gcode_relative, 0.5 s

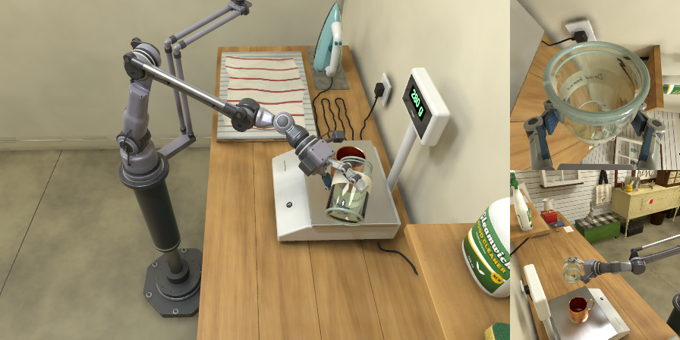R 665 183 251, 95 -3 -32, 32 -12 94, 86. Camera 872 -368 952, -45 48 -75, 73 69 0

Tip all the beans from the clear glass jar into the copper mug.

G91 G1 X29.9 Y-48.0 Z-22.6 A19.0 B8.8 C1.4 S70.0
